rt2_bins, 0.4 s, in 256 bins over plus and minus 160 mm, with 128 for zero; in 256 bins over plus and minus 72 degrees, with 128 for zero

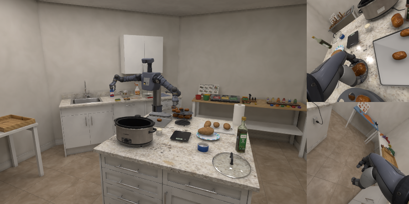R 520 -291 288, 0 -1 -100, 97 26 0, 22, tips 15 21 124, 15 73 126, 7 43 74, -10 40 66, -21 39 59. L 323 696 178, 1 0 -100, -72 -70 -1, 33, tips 15 -22 124, 23 -70 125, 6 -71 125, -10 -43 56, -22 -41 51. Base. Camera 1955 1991 715, -69 -69 -22, -71 71 0

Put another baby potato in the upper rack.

0 128 128 128 128 128 128 197 128 128 128 128 128 128 128 128 128 128 128 128 128 128 128 62 159 126 128 129 101 205 128 128 128 128 128 128 128 128 128 128 128 128 128 128 128 128 128 128
